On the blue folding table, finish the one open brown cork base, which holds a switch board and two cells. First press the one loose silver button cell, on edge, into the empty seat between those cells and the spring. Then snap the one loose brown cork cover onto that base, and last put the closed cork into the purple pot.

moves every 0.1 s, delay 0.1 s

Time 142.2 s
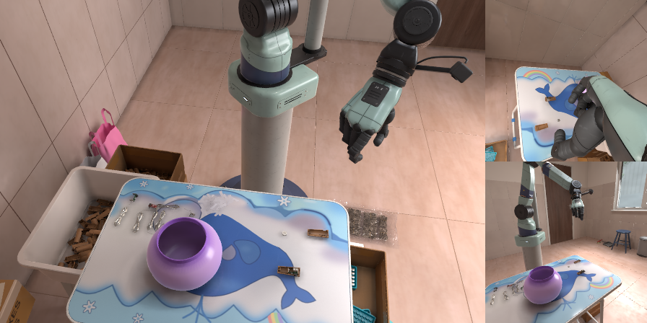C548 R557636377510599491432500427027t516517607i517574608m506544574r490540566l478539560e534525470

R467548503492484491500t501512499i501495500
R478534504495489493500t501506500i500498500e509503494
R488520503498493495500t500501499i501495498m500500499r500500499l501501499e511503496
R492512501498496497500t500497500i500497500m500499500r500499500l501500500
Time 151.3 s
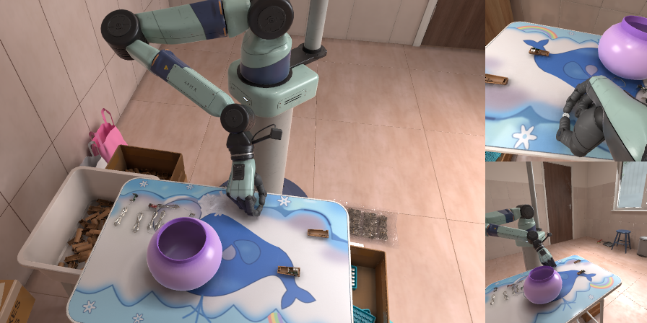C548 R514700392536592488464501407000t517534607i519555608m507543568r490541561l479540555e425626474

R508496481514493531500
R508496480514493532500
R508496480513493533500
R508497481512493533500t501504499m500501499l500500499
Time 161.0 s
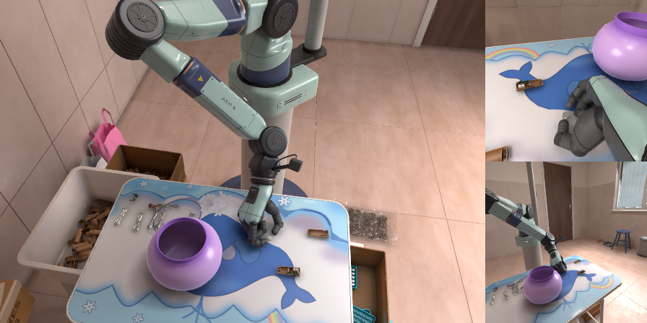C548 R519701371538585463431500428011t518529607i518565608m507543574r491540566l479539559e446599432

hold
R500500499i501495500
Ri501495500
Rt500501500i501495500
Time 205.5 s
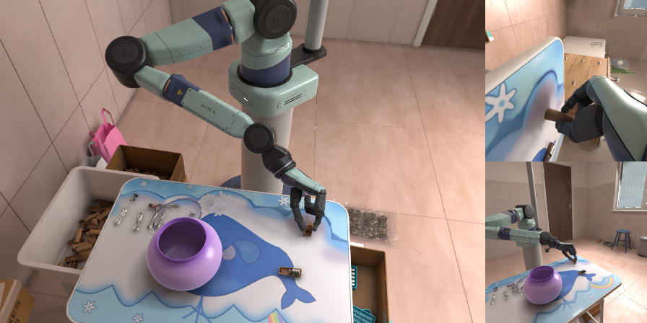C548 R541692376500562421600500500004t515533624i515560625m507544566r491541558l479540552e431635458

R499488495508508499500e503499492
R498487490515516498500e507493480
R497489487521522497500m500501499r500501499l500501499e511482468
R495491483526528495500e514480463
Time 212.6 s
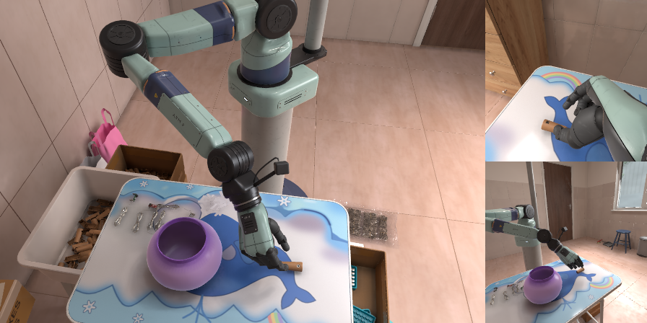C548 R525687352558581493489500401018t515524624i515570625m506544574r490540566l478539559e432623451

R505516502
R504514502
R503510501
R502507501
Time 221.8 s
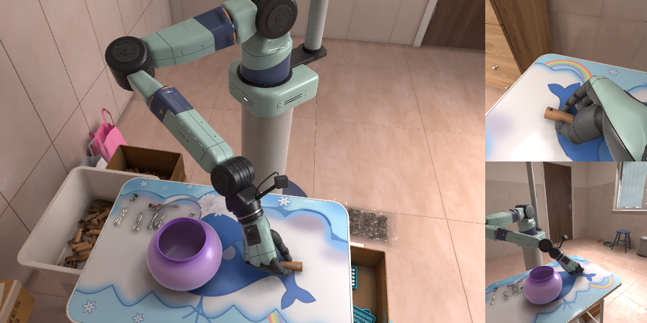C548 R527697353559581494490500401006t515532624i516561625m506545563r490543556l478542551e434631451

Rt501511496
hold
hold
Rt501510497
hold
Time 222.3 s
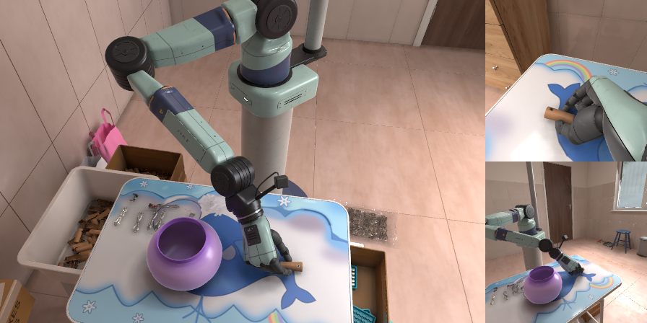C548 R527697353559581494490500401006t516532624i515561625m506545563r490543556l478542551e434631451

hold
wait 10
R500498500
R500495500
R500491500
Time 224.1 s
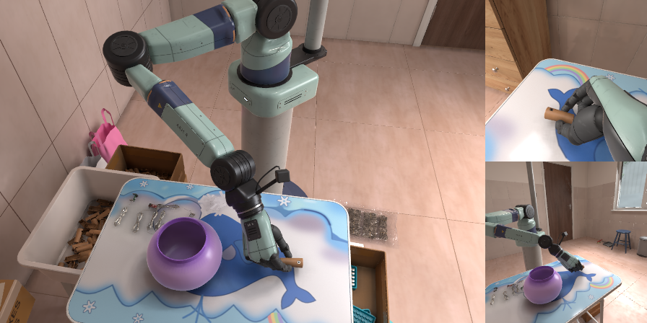C548 R526690353557582494489500401006t515532624i515561625m506545563r490543556l478542551e433626451

R485454500502504514500
R481451501503505517500
R475451501504507520500
R469455500504507521500
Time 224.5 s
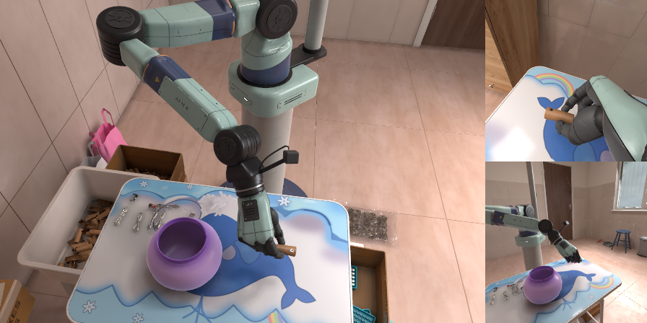C548 R519674353540591493483500401006t515532624i515561625m506545563r490543556l478542551e433607449

R462462500504508520500e509445503
R457468500505508519500e509454507
R452474501505508518500
R450478500505508517500
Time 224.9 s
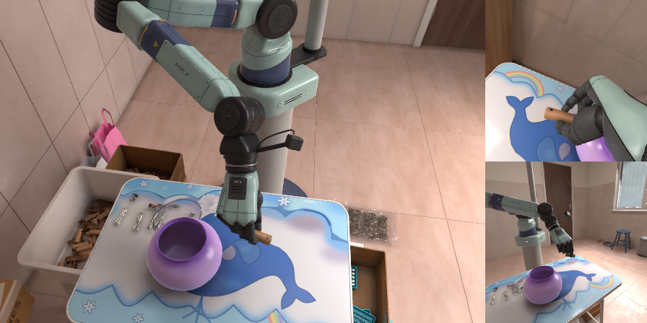C548 R504662353517598495473500404006t515532624i515561625m506545563r490543556l478542551e436589451

R449485500505507514500
R450490501504506511500e501483513
R452498501503504508500e496494515
R455503502e492501517
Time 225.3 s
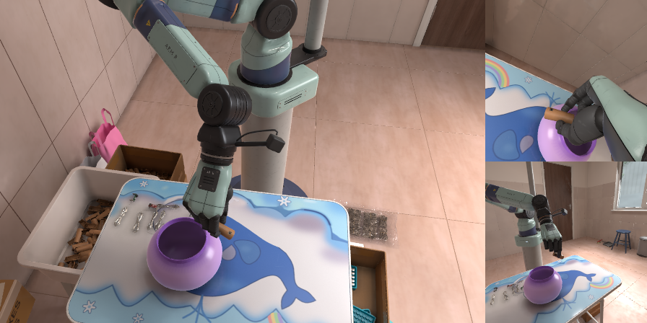C548 R486658353502600499466500406006t515532624i515561625m506545563r490543556l478542551e437582456

R460507501501501503500e491504516
R465508502
R474507501
R483505501
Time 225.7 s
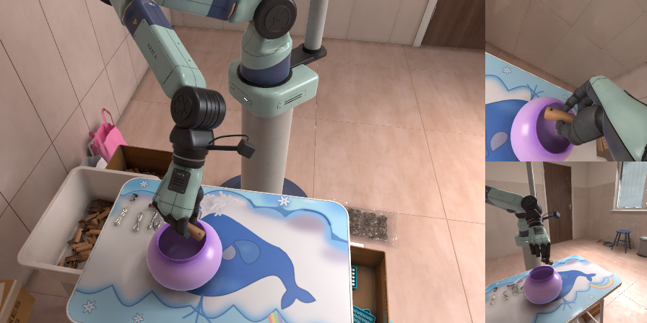C548 R473661354500600500465500406006t515532624i515561625m506545563r490543556l478542551e434583461

R491503500
Rt502510497
hold
hold
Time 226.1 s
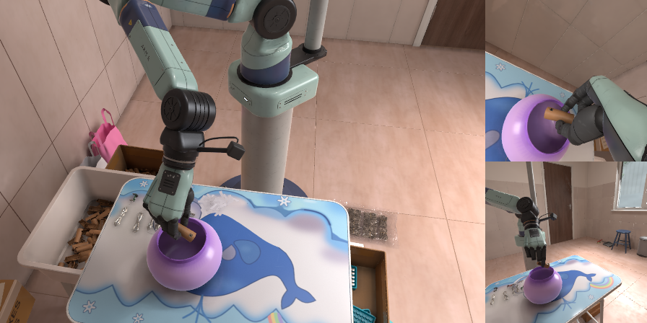C548 R471662354500600500465500406006t516532624i515561625m506545563r490543556l478542551e434584462

Rt501510497
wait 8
Rt500510497
hold
hold
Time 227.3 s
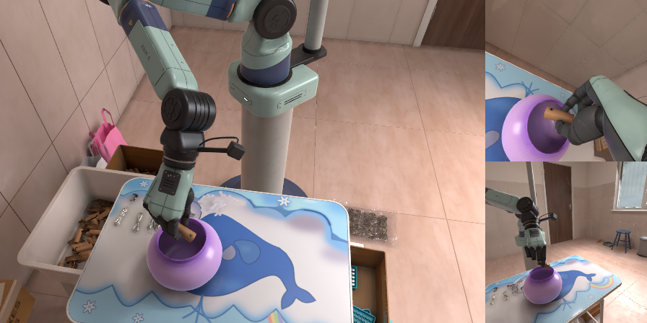C548 R471662354500600500465500406006t515532624i515561625m506545563r490543556l478542551e434584462

hold
Rt501510497
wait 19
R501505500
R502511501
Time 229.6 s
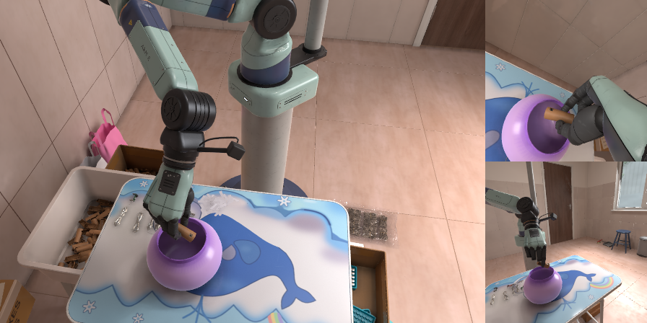C548 R471662354500600500465500406006t515532624i515561625m506545563r490543556l478542551e434584462

R502523501
R502531500e496519493
R502537499
R503538499
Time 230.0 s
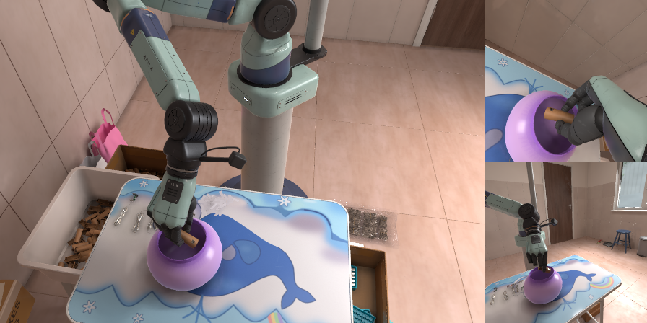C548 R472671354500600500465500406006t515532624i515561625m506545563r490543556l478542551e433589459

R504536499
R504533499
R503529499
R501526500t502510497e497520495
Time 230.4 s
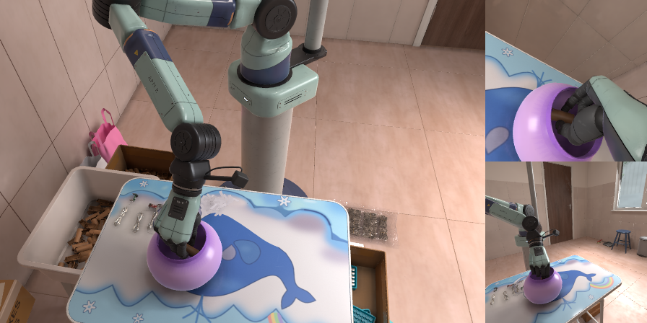C548 R473683354500600500465500406006t515532624i515561625m506545563r490543556l478542551e432596456

R500521500
R500517500
R500512500t501510497
R500509500
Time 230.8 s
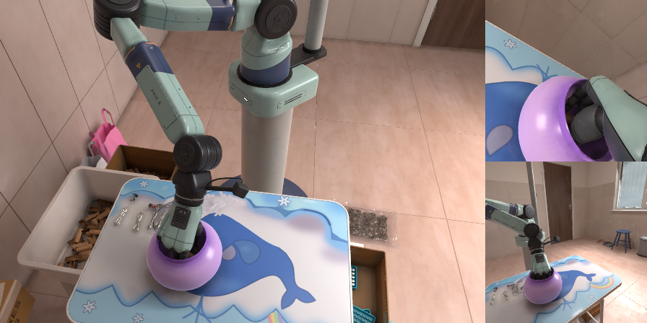C548 R473690354500600500465500406006t516532624i515561625m506545563r490543556l478542551e432601454

hold
Ri502490497
R500500500t500510497
hold
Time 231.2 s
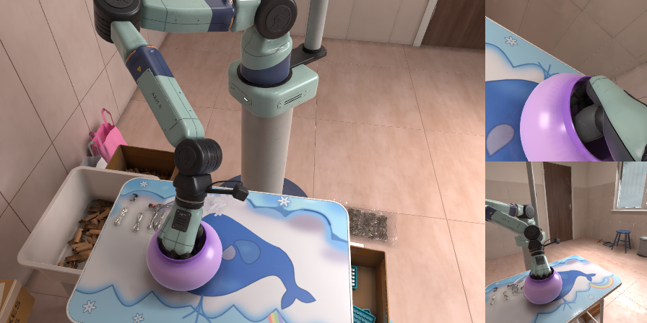C548 R473691354500600500465500406006t516532624i516561625m506545563r490543556l478542551e432601454

hold
hold
Rt501507498i501493498
Rt500502500i500498500
Rt500499500i500501500
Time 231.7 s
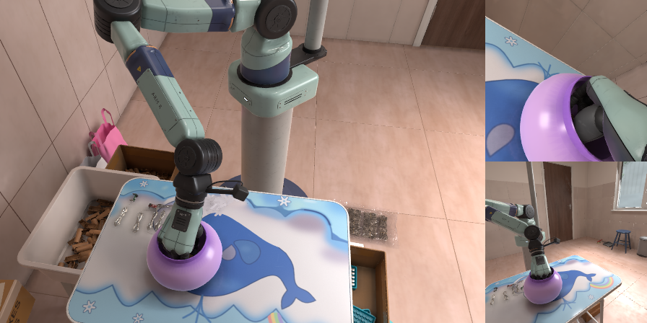C548 R473691354500600500465500406006t515532624i516561625m506545563r490543556l478542551e432601454

Rt500498500i500502500
hold
Rt500499500
Ri499501500m500500502r500499501l500499501
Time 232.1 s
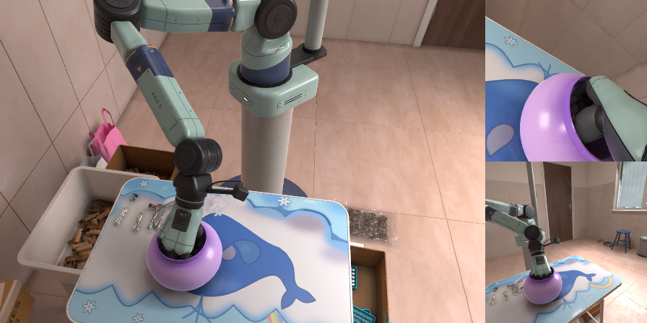C548 R473691354500600500465500406010t515530624i516563626m506545563r490543556l478542551e432601454

Rt500499500i499502500m500501504r500499502
Rm500499505r500498506l501498505
R500498500t500499501m500498507r500499504l501499504
R500495500m500499505r500499507l501498504
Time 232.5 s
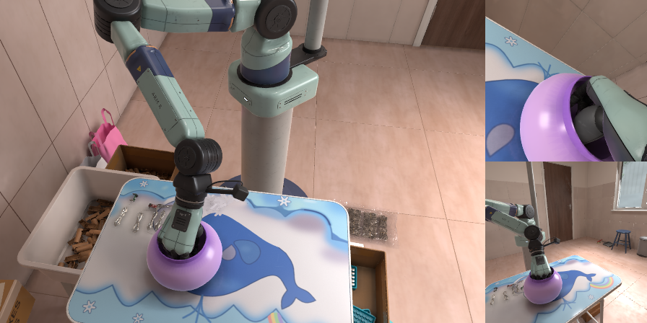C548 R473691354500600500465500406011t515529624i515566626m506545567r490541560l478540554e432601454

R500489500m500501503r500499505l500500504
R500484500t500499500m500500502r500499503
R500477500m500500502r500500501l500500502
R500470500m500500502r500500501
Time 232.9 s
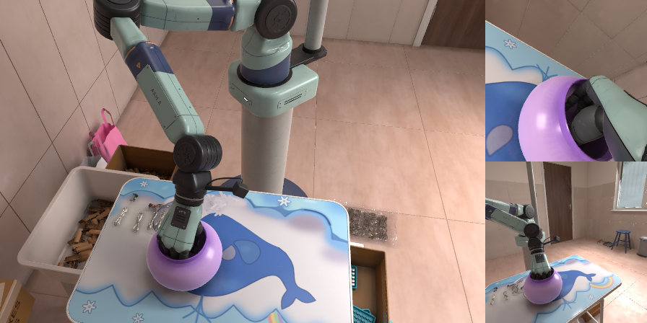C548 R473687354500600500465500406012t515528625i515566626m506544572r490540565l478539559e432598455

R500462500m500500502e502478509
R500458500
R499456500
R497456501t501494500i500506500
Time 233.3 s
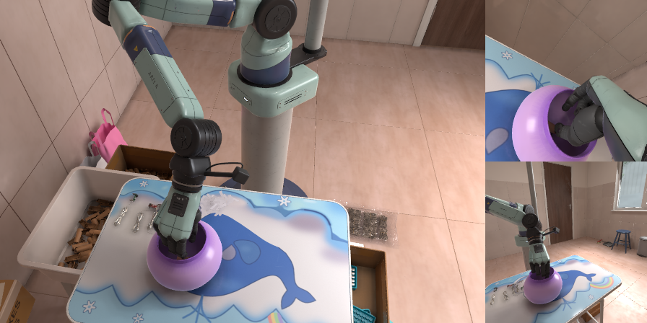C548 R473674354500600500465500406012t515528625i515566626m506544574r490540566l478539559e433589458

R494456502t501488500i500512500e503476515
R492456503t500490500e502479517
R490458504e501482518
R490462504
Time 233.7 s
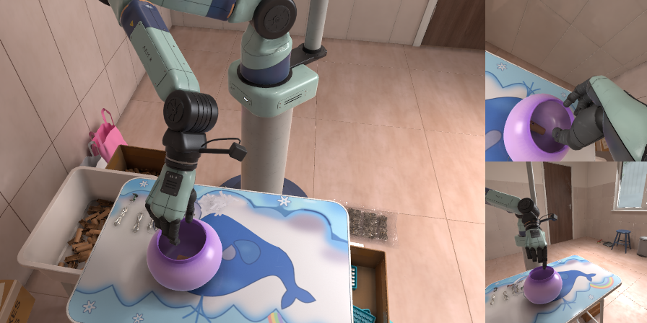C548 R471659354500600500465500406028t515517625i515577626m506544574r490540566l478539559e434581464

R490471503t500499500
R494481502
R496490501
hold
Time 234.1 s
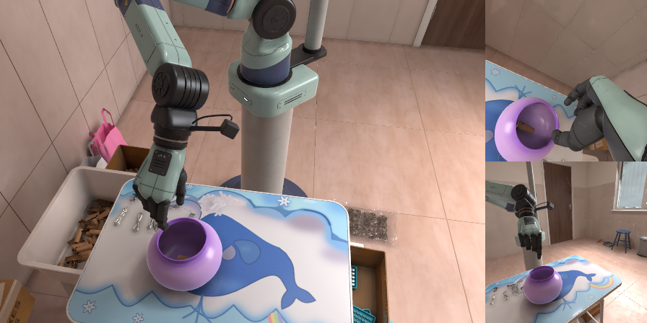C548 R468649355500600500465500406030t515516625i515578626m506544574r490540566l478539559e435577467

hold
hold
hold
hold
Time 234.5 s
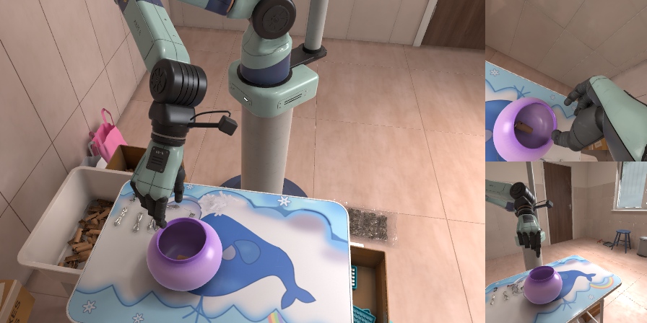C548 R468648355500600500465500406030t515516625i515578626m506544574r490540566l478539559e435577467

hold
hold
hold
hold
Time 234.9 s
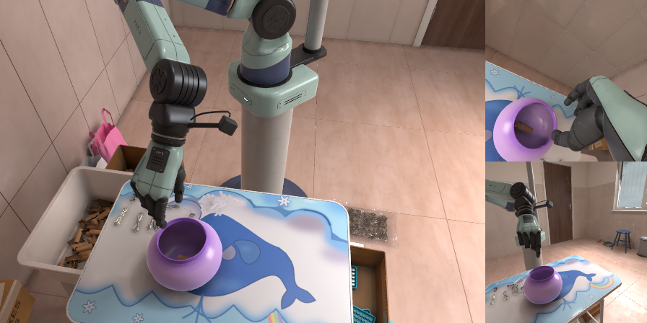C548 R468648355500600500465500406030t515516625i515578626m506544574r490540566l478539559e435577467

hold
hold
hold
hold
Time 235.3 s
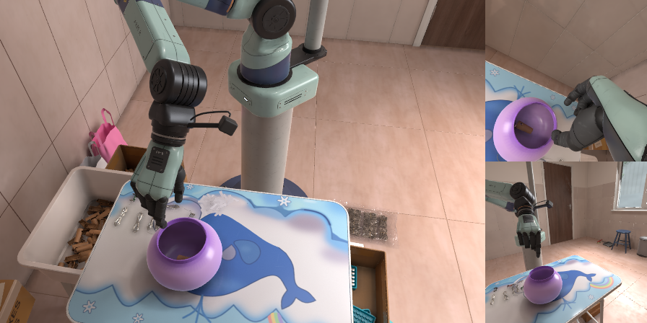C548 R468648355500600500465500406030t515516625i515578626m506544574r490540566l478539559e435577467

done
